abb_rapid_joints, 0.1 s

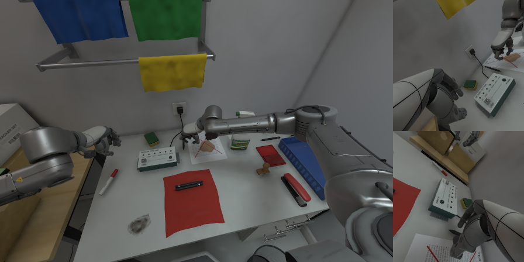R joints 64 49 -80 103 63 -37 3, 661 -89 829, 13 -5 -99, 37 93 0, 11, tips 16 32 123, 18 70 124, 7 47 80, -11 43 71. L joints 37 73 -50 136 33 -60 60, 573 238 962, 17 -6 -98, -93 33 -18, 26, tips 15 -29 134, 25 -72 135, 7 -72 135, -11 -72 131. Torso joints 708. Base. Head -11 43. Camera 137 -16 1412, 71 -15 -68, -20 -98 0
T_ROB_R: MoveAbsJ [63.9,49.1,-80.1,102.8,63.3,-37.5,3.4], vmax, fine, tool0;
T_ROB_R: g_MoveTo 11.1;
T_ROB_R: Set_thumb [16.5,31.5,122.7];
T_ROB_R: Set_index [18.0,70.4,124.0];
T_ROB_R: Set_middle [7.1,47.1,79.8];
T_ROB_R: Set_ring [-10.7,43.3,70.9];
T_ROB_L: MoveAbsJ [37.3,72.7,-49.6,136.4,33.1,-60.1,60.2], vmax, fine, tool0;
T_ROB_L: g_MoveTo 26.5;
T_ROB_L: Set_thumb [15.1,-29.3,134.1];
T_ROB_L: Set_index [25.0,-71.9,135.2];
T_ROB_L: Set_middle [6.8,-72.1,135.1];
T_ROB_L: Set_ring [-11.2,-72.2,131.3];
Set_torso [707.7];
Set_base [0.0,0.0,0.0];
Set_head [-11.5,42.9];

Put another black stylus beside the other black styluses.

T_ROB_R: MoveAbsJ [66.7,44.4,-82.4,93.1,75.5,-34.0,-12.9], vmax, fine, tool0;
T_ROB_R: g_MoveTo 11.3;
T_ROB_R: Set_thumb [16.4,31.7,122.7];
T_ROB_R: Set_index [17.9,70.2,124.0];
T_ROB_R: Set_middle [7.1,47.1,79.1];
T_ROB_R: Set_ring [-10.8,43.4,70.4];
T_ROB_L: MoveAbsJ [37.3,72.7,-49.6,136.4,33.1,-60.0,60.2], vmax, fine, tool0;
T_ROB_L: Set_thumb [15.3,-28.7,134.5];
T_ROB_L: Set_index [25.2,-72.3,135.3];
T_ROB_L: Set_ring [-11.2,-72.5,131.0];
Set_base [-0.1,0.0,0.0];
